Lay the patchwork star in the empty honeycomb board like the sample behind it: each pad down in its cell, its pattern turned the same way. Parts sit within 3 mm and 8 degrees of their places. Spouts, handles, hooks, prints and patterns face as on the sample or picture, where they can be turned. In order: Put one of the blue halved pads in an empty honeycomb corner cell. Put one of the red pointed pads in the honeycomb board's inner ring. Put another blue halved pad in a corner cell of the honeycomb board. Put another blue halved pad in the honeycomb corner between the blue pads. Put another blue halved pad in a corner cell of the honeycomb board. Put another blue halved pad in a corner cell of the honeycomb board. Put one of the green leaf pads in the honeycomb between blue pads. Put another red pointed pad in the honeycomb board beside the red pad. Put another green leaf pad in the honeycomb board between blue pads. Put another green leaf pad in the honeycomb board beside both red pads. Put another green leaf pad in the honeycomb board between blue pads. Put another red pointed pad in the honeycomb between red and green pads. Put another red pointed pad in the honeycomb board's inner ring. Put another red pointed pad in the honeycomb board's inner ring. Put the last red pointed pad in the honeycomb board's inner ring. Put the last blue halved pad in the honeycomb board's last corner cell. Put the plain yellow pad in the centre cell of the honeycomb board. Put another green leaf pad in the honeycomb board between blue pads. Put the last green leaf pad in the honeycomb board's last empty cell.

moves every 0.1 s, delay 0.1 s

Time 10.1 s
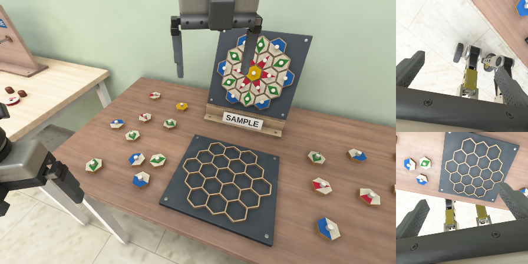C544 R507543335500600500599500510110e570499306 L434580287500600500598500519110e373530242

B519499433
B517499438
B515499444
B513499452
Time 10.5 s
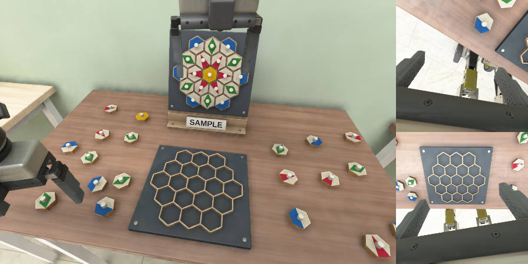C544 R507543335500600500599500510110e570499306 L434580287500600500598500519110e373530244

R499500500 B511499460
B509500469
B506500479
L499500499 B503500489
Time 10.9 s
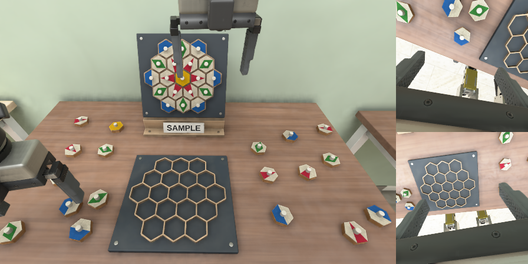C544 R507543335500600500599500510110e571499306 L434579287500600500598500519110e373530246

R499499499
hold
R499500500
hold
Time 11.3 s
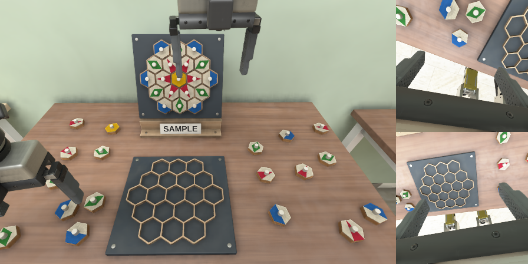C544 R507543335500600500599500510110e572499306 L434580287500600500598500519110e374530247

hold
hold
R505513499500501500460 L499511500500500500460
R512527498500502500460 L499524500500500500460
R517538497500503500460 L498533500500500500460
